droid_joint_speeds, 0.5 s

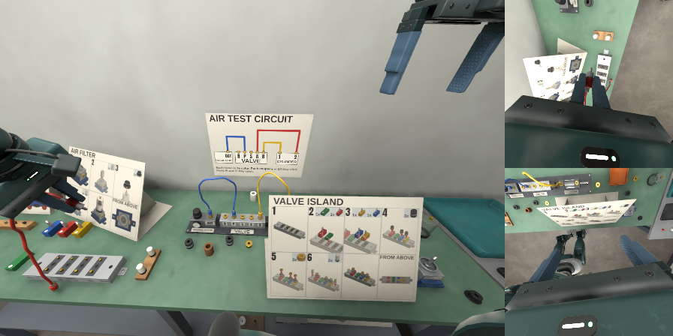R joints -11 139 39 86 -41 109 -154, 366 -311 1400, 0 0 -100, 0 -100 0, 110. L joints 112 74 -86 127 -90 97 -58, 398 311 1198, 36 9 -93, -89 35 -31, 14. Torso joints 489. Base. Camera 117 -11 1436, 83 -11 -55, -13 -99 0

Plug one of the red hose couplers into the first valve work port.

[0.00, 0.00, 0.00, 0.00, 0.00, 0.00, 0.00, 0.00, 0.23, -0.31, 0.04, -0.42, -0.04, 0.14, -0.34, 1.00, 0.000, 0.000, 0.000, 0.000]
